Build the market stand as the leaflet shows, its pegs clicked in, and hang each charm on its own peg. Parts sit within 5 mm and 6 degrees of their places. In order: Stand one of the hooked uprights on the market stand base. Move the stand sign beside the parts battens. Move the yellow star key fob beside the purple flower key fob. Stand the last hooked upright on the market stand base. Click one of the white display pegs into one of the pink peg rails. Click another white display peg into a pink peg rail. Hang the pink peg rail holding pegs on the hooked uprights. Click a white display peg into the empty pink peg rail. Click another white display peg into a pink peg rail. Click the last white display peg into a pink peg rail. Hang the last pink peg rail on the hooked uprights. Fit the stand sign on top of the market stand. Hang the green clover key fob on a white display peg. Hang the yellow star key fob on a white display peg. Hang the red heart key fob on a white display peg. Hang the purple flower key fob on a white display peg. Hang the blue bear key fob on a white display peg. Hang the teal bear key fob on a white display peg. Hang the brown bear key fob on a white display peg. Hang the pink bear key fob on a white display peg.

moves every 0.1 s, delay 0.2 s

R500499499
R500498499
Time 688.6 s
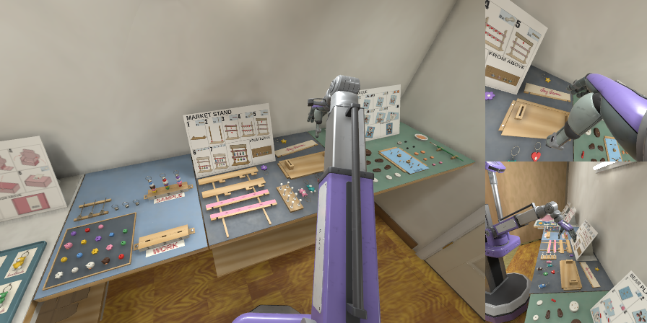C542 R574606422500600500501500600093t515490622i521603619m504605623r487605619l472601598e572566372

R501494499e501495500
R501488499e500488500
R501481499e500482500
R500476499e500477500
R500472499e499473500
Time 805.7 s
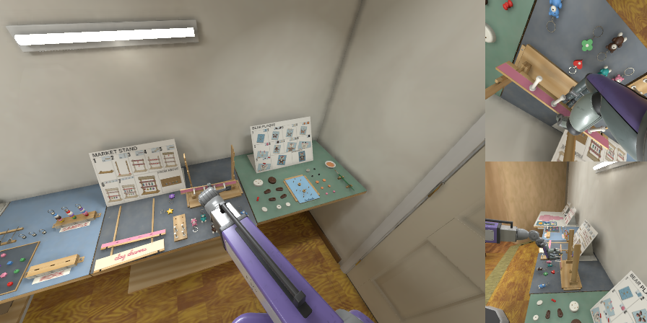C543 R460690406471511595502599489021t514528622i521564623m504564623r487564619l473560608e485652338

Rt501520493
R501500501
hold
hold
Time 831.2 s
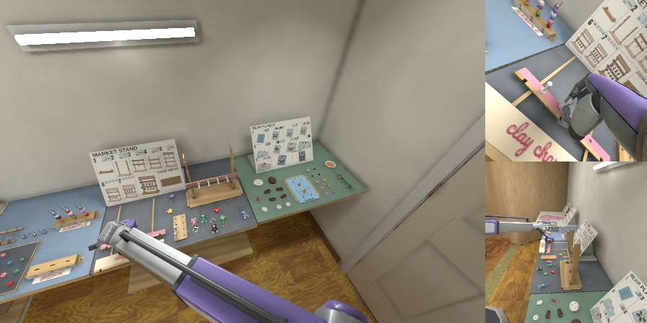C543 R368719351500600494453506588000t518539604i519554603m507533576r492530568l483530561e407662318

R501505501
R501505500m500500501
R501506499i501497498m499500500
R501507498t501505498i501496498m500499498r499500497l501501499
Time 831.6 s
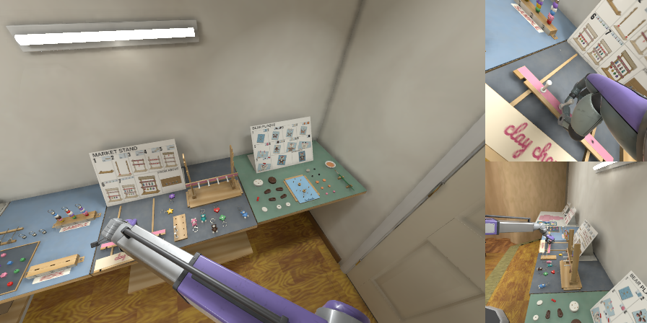C543 R368721352500600490453509588000t518539603i520554603m507533576r492530568l483530561e407663320

R500509498t501506498m500499496r499499496l501501498
R500509498t501507497
R500508498i500497499m500500497r500500496l500500498
R500508498m500500498r500500497
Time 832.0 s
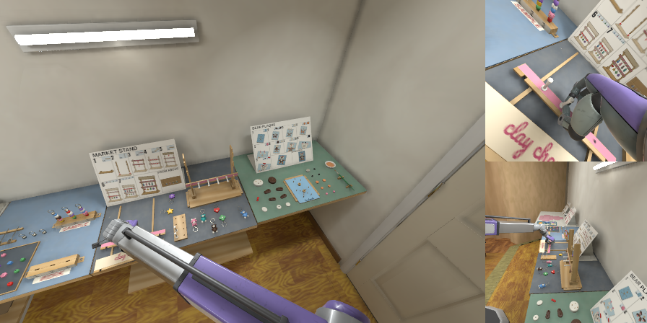C543 R368723352500600490453509588000t518540603i520552601m507533574r492530567l483531560e407664320

Rm500500498r500500497
Rl501500500
hold
hold
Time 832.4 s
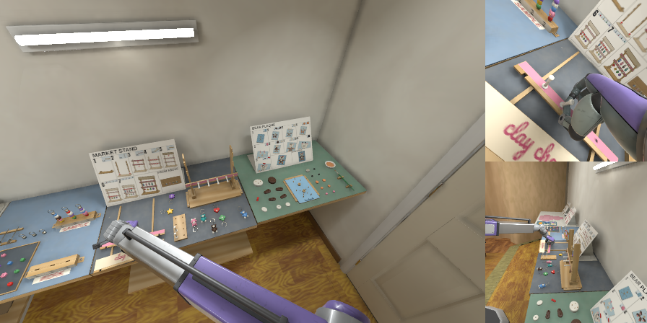C543 R368724352500600490453509588000t517540602i520552601m507533571r492529564l482531557e406665320

R501503498
R501500498
R501497499
R501493499
R501489499t501505498i501496498l501500500
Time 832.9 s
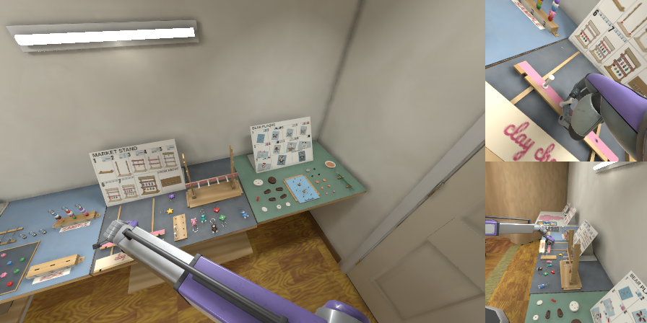C543 R368724352500600490453509588000t518540603i520552601m507533570r492529564l483531557e406665320

R501488498t500505498
R501492498
R501496499t501505497i500495497
hold
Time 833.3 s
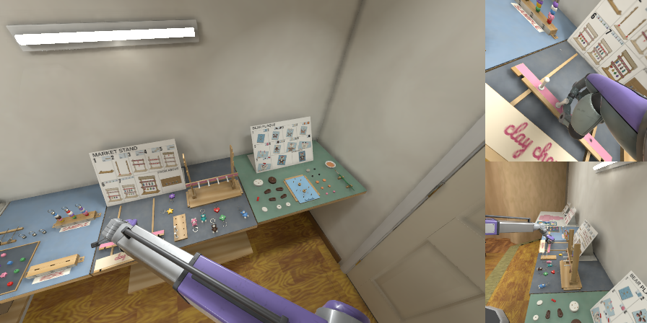C543 R369720352500600490453509588000t518542603i521552602m507532570r492529564l483531556e407662320

Rl500500501
Rt501504498i501497498m500500502r500500501l500500502
Rt500497500i499504501m500501508r499500507l500501505
Rt500491502i499512502m499503514r500500508l500501508
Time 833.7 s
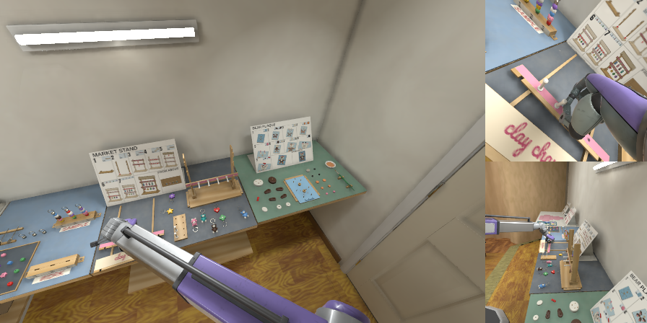C543 R369720352500600490453509588000t517542603i520552602m507532570r492529564l483531556e407661320

Rt500490501i498513503m499503513r499502510l500501508
Rt500491502i498509502
Rt500496500m500501503r499502505
Rm500501502r500501503l500501505
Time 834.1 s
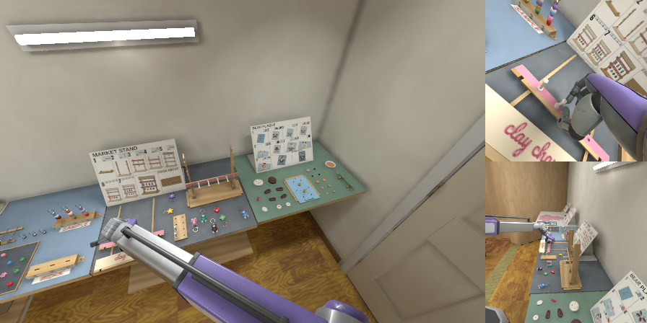C543 R369720352500600490453509588001t517533604i519563604m506535584r492530574l482532565e407661320

hold
R500500498501500500500
R499500497502500500500
R497501496504500500500
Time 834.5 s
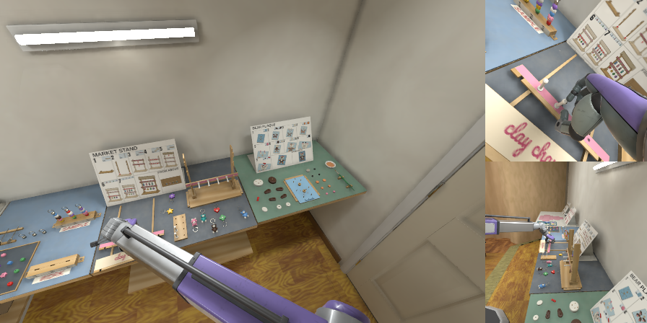C543 R369720352500600490453509588005t517531604i518565605m506536587r491531578l482532569e407661320

R496502496506500501500
R496502496506500501500
R497502497505500500500
R498501497503500500500
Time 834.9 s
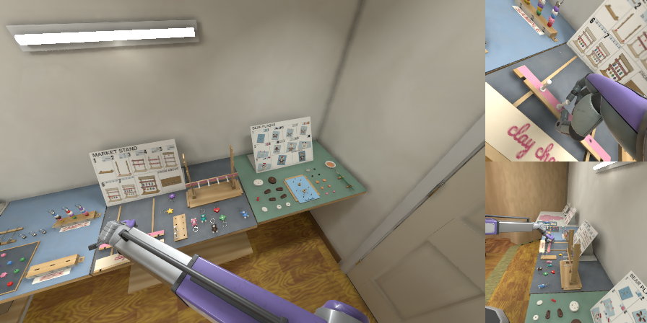C543 R367720351500600495453505588005t517531604i518565605m506536587r491531578l482532570e406663317

hold
hold
hold
hold
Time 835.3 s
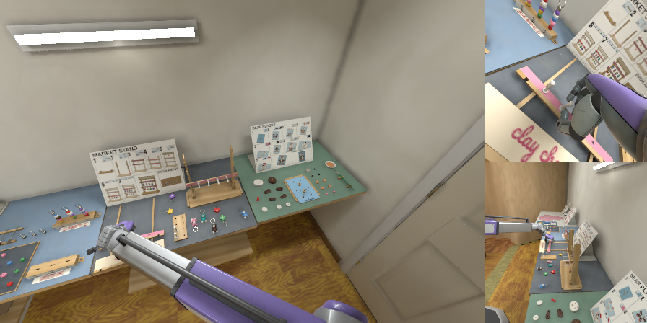C543 R366721350500600499453500588005t517531604i518565605m506536587r491531578l482532570e405664315

Rt500502500i500499500
Rt500505499i500496499
hold
Rt500503500i500496499
Ri500497499
Rt500501500i500497499
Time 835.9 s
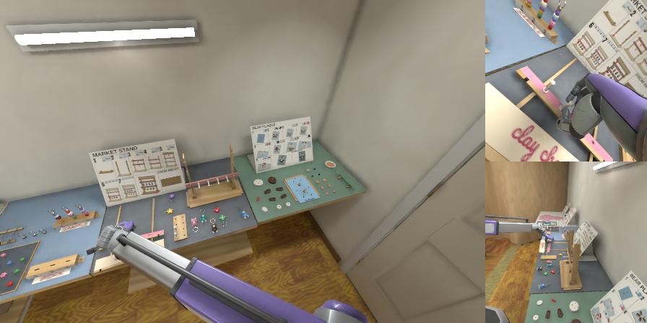C543 R366721350500600500453500588000t517535604i518561604m506536587r491531578l482532570e405664315

Rt500502500i500497499
Rt500503500i500497500
Rt500503500i500497500
Rt500503500i500497500
Rt500499500i500499500
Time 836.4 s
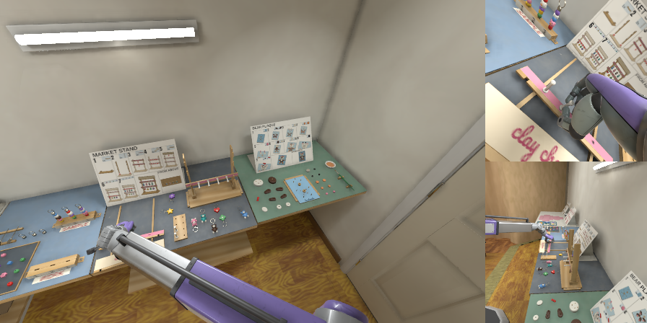C543 R366721350500600500453500588000t517538604i519558603m506536587r491531578l482532570e405664315

Rt501500498i501499498m500500499r500500499
Rt501503497i501496497m500499496r500499496l501499498
Rt501506496i501494496m500498496l501499496
Ri500495498m500498496r500499496l502499496
R501501499t501506498i501495498m500498496r500499496l502499496
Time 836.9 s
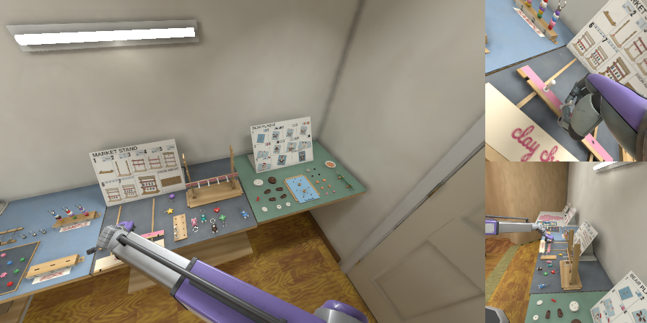C543 R366721350500600500453500588000t518538603i520556602m506536584r491531577l482532569e405664315

R501502499m500498496r500499496l501500496
R501504499m500499496r500499496l501499496
R500505499i501495497m500499496r500499496l501499496
R500507499m501499496r500499496l501500496
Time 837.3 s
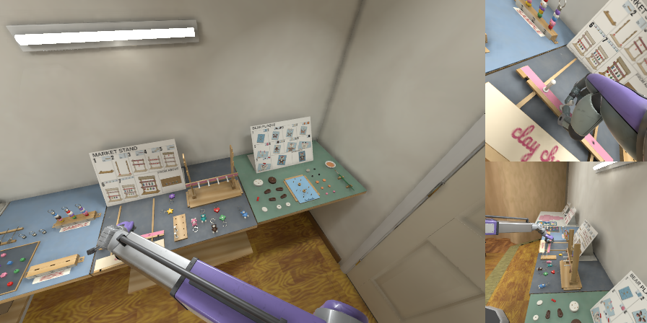C543 R366721350500600500453500588000t518539603i520555603m506533580r492530572l483531563e405664315

R500509499m501499496r500499496
R501510499m500499496r500499496
R501510499i500496499m500500496r500500496l500500498
R501510499
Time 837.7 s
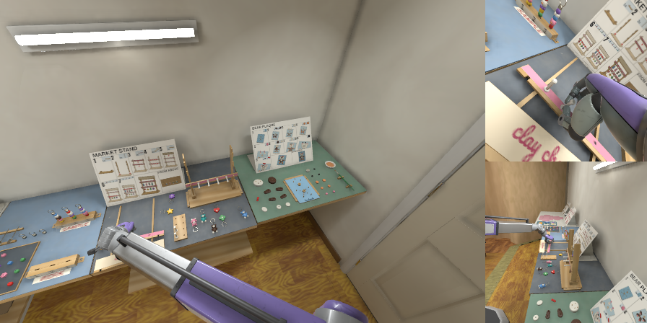C543 R366722350499600500453500588000t518539603i520554601m507532575r492529568l484531558e405666315

hold
R501507499m500501498r500500497
hold
hold
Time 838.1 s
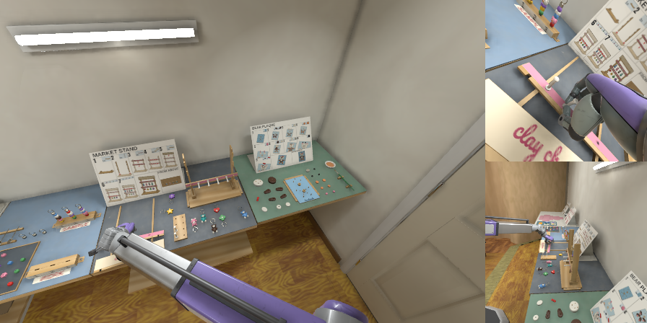C543 R366724350499600500453500588000t517539602i520554601m507533571r492528565l484531556e404667315

R501505499t501504499i501497500
R501504499t500501500i500499500r500501500
R501502499t500499500i500501500r500500501
R501500499
R501497500t500498500
R501494499i500501500r500500499
R501491499t500496502i499503501
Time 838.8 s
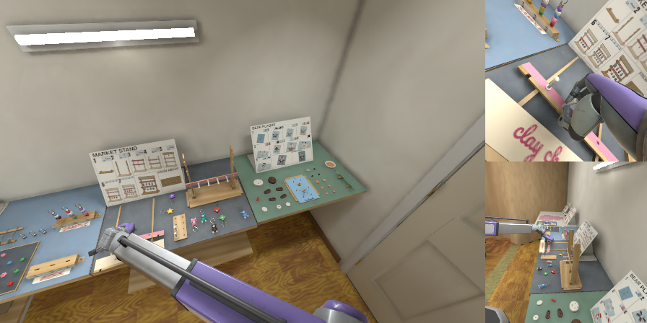C543 R366724350500600500453500588000t517538602i520556601m507533570r492529566l484531556e405667315

R501487499t499492501i498508502m500500505r500500503l500500505
R502481499t500493501i498507503m500501507r499501506l499500505
R504476500500499500500t500497500i499505502m499502510l499501510
R512475501500496500500m499501505l499501506
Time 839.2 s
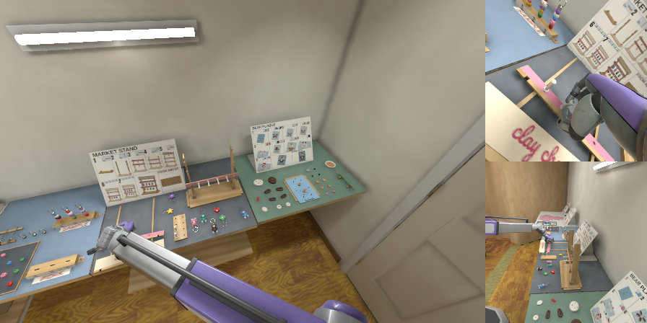C543 R366720350500600500453500588000t517532603i519561603m507533573r492528568l484530559e405662315

R522477503499492500500m500501507r500501503
R535482505498489500500m500501506r500501503l500501502
R545484508498486500500r500501503l500501502
R552488510499484500500m500501503r500501503l500501502
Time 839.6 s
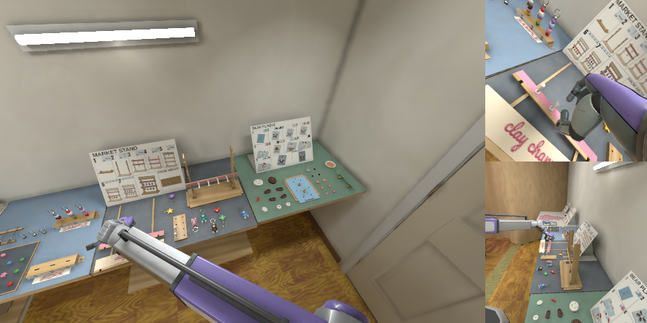C543 R370712351500600499449501586004t517530603i518565605m506534580r491530573l482531565e410656316

R556491512500484500500m500501502r500501503l500501505
R558496513501485500500m500501502
R558501513501485500500
R556507512501486500500
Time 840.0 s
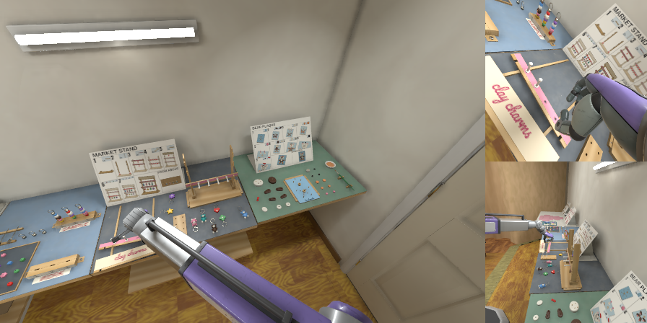C543 R389707355500600498432502574004t517531603i518565605m507535586r491531577l482532568e431651322

R551511511501488500500
R543514509501490500500
R534515508501492500500
R522511505501495500500
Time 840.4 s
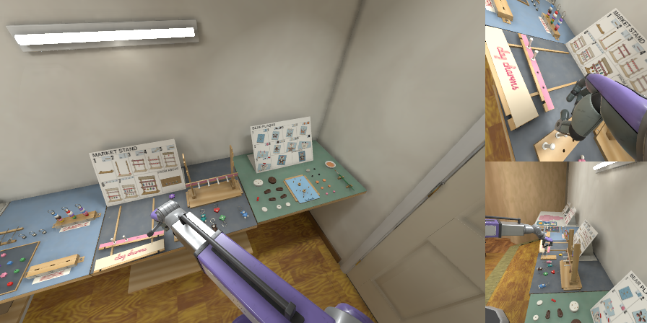C543 R410709360500600499420500560005t517531603i518565605m507536587r491532579l482532570e454653328

R513508502
R505503500500499500500
R502501500
hold
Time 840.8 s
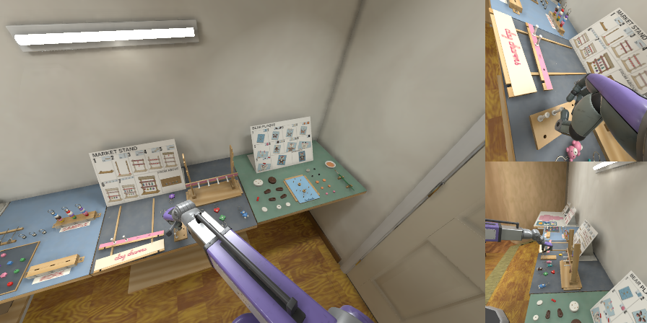C543 R420713363500600500415499553005t517531603i518565605m507536587r491532579l482532570e463657331

hold
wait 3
R500504498500500499500
R500509498
R499515498
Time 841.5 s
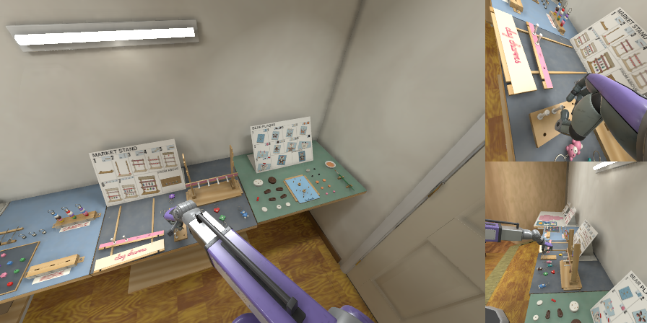C543 R420714363500600500415499553005t517531603i518565605m507536587r491532579l482532570e463657331

R500518498
R500517498
R501513499
hold
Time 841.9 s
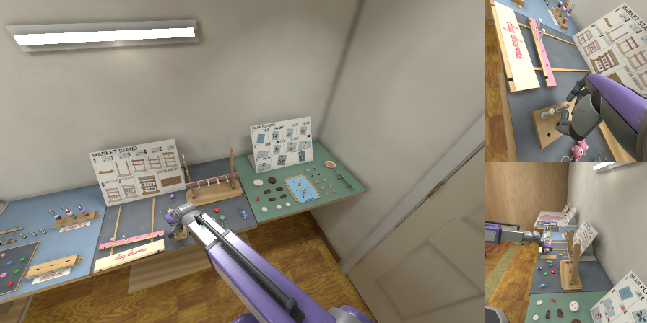C543 R420719363501600500415500553005t517531603i518565605m507536587r491532579l482532570e462661331

hold
R501500499
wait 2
Rt500503501i500497500
Rt500505501i500496500
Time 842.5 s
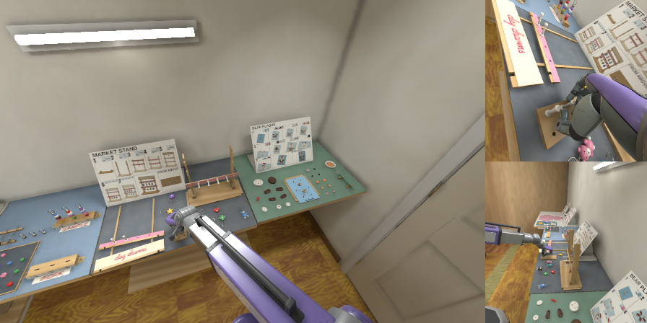C543 R420722363500600500415500553005t517531603i518565605m507536587r491532579l482532570e463664331

Ri500496499
Ri501495499
Rt501502499i501495499
Ri501496499
Rt500502500i500496499
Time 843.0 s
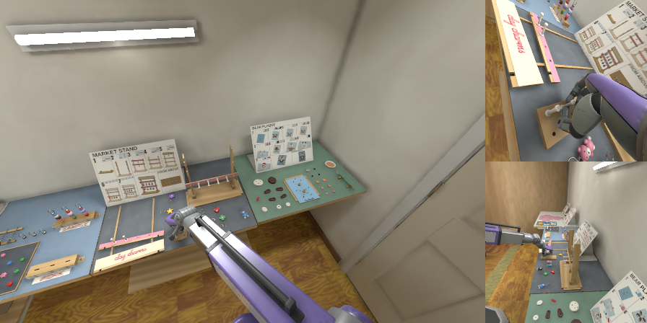C543 R420722363500600500415500553000t517536604i519559604m507536587r491532579l482532570e463664331

Rt499503500i500496499
Rt500501500i500499500
Rt500501498i500498498m500500499r500499498l500500499
Rt501504497i501496497m500499496r500499496l501499496
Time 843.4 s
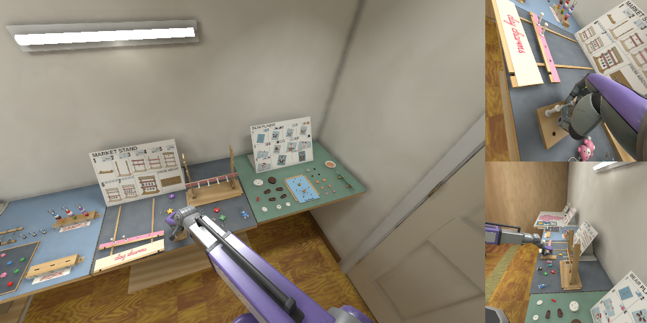C543 R420722363500600500415500553000t517537604i519555603m507536587r491532579l482532570e463664331

Rt501506496i501495496m500498496
R500499499t501505497i501495497m500498496r500499496l502499496
R500497499t501506497i501494497m500498496r500499496l502500496
R499492500m500498496r500499496l501500496
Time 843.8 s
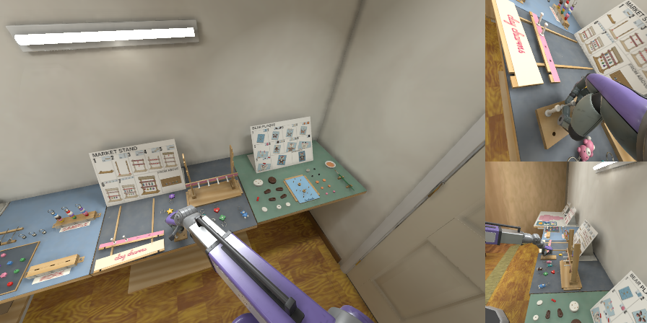C543 R420722363500600500415500553000t518538603i520555602m507535584r492531576l482532567e463664331

R498487501500499499500m500499496r500499496l501499496
R492482502501498499500m500499496r500499496l500499496
R484479502501498499500t500504498i501496498m500499496r500499496l500500496
R473480500501498499500t500502499i500498499m500499496r500499496l500500498
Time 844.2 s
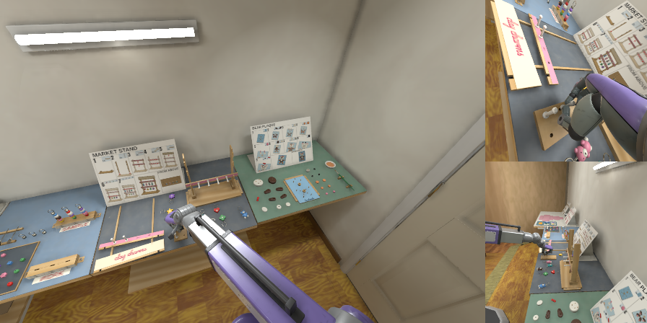C543 R420720363501600500415501553000t518538603i520554603m507533579r492530572l484531562e462662332

R463484496500499499500m500500498r500500497l500500501
R455491490499500500500m500501499r500501498l500500503
R451498485499501501500m500501501r500501499
R449505482499502502500
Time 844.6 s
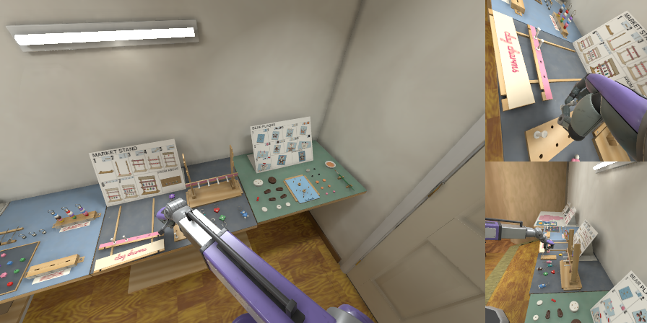C543 R410712363503600501414502550000t518538604i519555603m507532575r492528568l483531559e453655333

R450510482499502502500
R456512485499502502500i501496498
R464512488500501502500t501503498m500500499r500500498l501500500
R474509492t501504497i501495497m500500497r500500497l501500499
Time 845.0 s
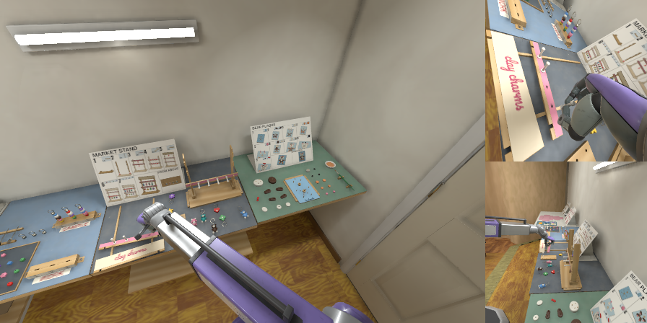C543 R391713357502600499415502552000t518538604i519555603m507533575r492529568l483531560e435657329

R483506494501500501500r500500496l501500498
R492503497t500502499i500498499l501500500
Rm500500501r499500499l500500502
Rm500500502r499500501
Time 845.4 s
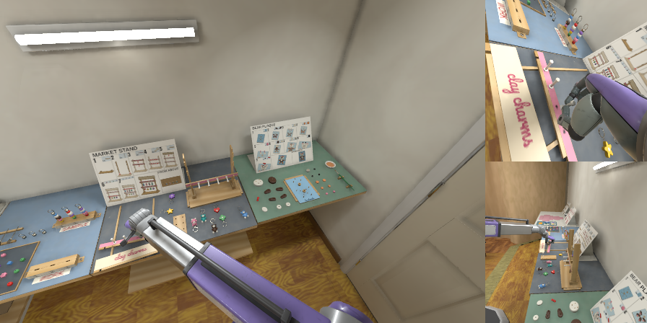C543 R379717354500600499415501553000t518538603i519555603m507533573r492529567l483531559e425661327

R501500499i501497498m500500503l500500503
hold
hold
hold
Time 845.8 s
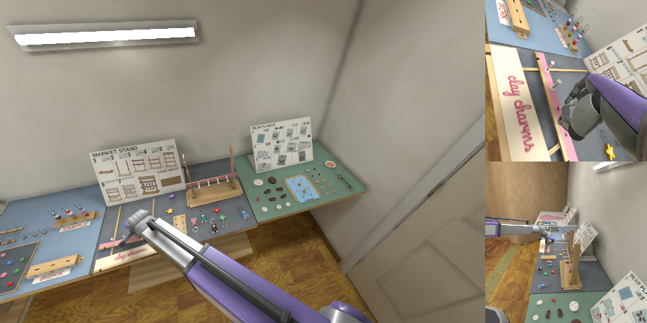C543 R378718354500600500415500553000t518538604i519555603m507533575r492529568l483531560e424661326

hold
R500502498499500499500
R500504498497500498500
R499505498496500497500
R499505499497500498500
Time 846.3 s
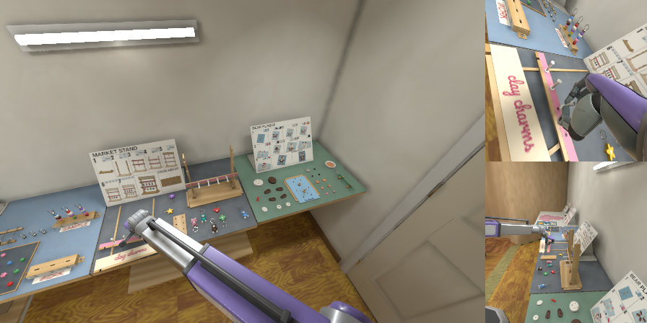C543 R378718354500600499415501553000t518538604i520555603m507533576r492529568l483530560e424661327

R499505500
R500505501499500499500
R501505502l501501502
R501506501t500503499
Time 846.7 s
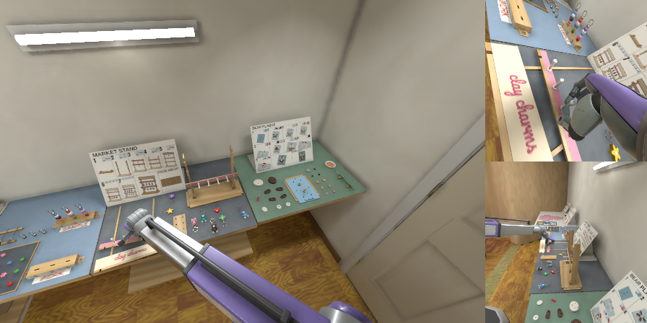C543 R378720353503600495415505553000t518538604i520555603m507533576r492529568l483530560e422662328

R501507499t500503498i500497498m500500499r500500498l501500500
R501508498t500504498i500496498m500500497r500500497l501500499
R501509498t501505498m500500497r500500496l501500498
R500510499i501495498m500500497r500500496l501500498
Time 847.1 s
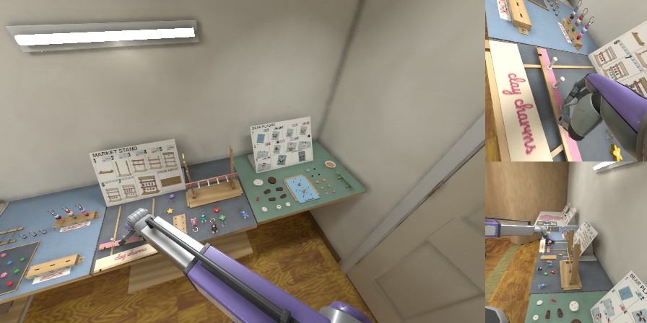C543 R377721354504600494415506553000t518538603i520555602m507533575r492529568l483531561e421663329

R500510499t501505498m500500498r500500496
R500509499m500500498l501500499
hold
hold
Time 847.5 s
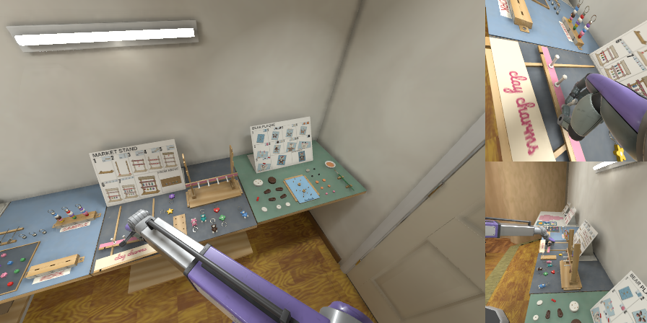C543 R377723354504600494415506553000t518538603i520554601m507533571r492529565l483531558e421665329

hold
R500505500t500503499i500498499r500500499
R500503500t500500501i499500500r500500501l500500501
R500501500t500499500i500501500r500500501l500500501
R501499500r499500500l501500500
R501495499t500498500i500501500r500500499l500500499
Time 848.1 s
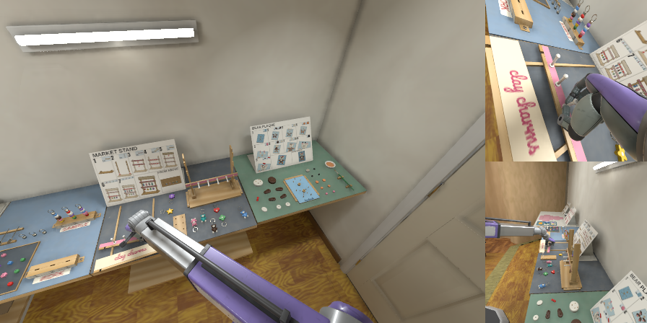C543 R377724354504600495415506553000t518539602i520554601m507533570r492529565l483531557e421665329

R501491499i500501501
R501483499t500494501i499505502m500500501r500501500l500500501
R502476499t499492502i498510503m500502505r500500503l500500502
R508473499501500501500t499495502i498508503m499501510r499501510l500501507
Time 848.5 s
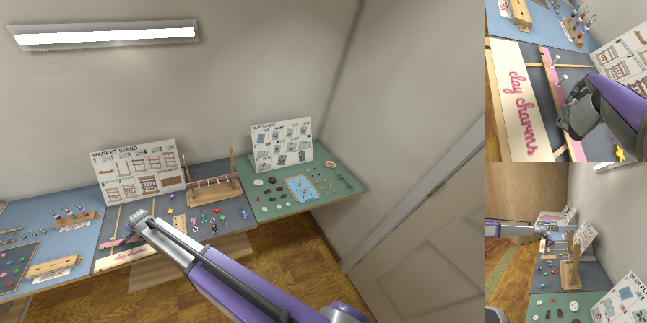C543 R378722354504600494415506553000t518536603i520556601m507533570r492529565l483531556e422664329

R517474499502500501500t499499500m499502512l500501510
R530477499503500502500r499502508l500501509
R542481499m500501503r500502505l500501507
R553486499502500501500m500501503
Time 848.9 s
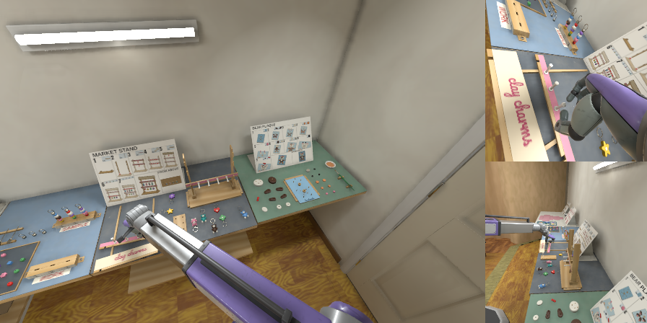C543 R380713354503600496415505553004t517530604i518565605m506534580r492530573l482531563e425656328

R559493499i500499500m500501503
R561501499
R559508500500500501500m500501502l500500501
R551513500
